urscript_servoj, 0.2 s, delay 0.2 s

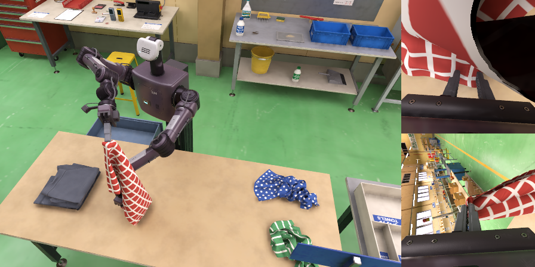R joints 137 6 -100 76 -40 2 49, 599 194 1453, 70 60 -38, -29 -25 -93, 2. L joints 81 10 -118 56 -60 8 58, 562 100 814, 0 0 -100, 99 13 0, 31. Torso joints 795. Base. Camera 1018 860 2217, -60 -36 -72, -53 85 1
servoj([2.3835, 0.0976, -1.7489, 1.3270, -0.7031, 0.0343, 0.8577]) # right
rq_move(250) # right
servoj([1.4072, 0.1740, -2.0607, 0.9839, -1.0434, 0.1346, 1.0178]) # left
rq_move(184) # left
set_torso([0.795])
set_base([0.000, 0.000, 0.0000])

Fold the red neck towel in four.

servoj([2.3833, 0.0971, -1.7493, 1.3254, -0.7027, 0.0354, 0.8565]) # right
rq_move(255) # right
servoj([1.4043, 0.1697, -2.0640, 0.9795, -1.0451, 0.1327, 1.0182]) # left
rq_move(191) # left
set_base([0.000, 0.000, 0.0001])
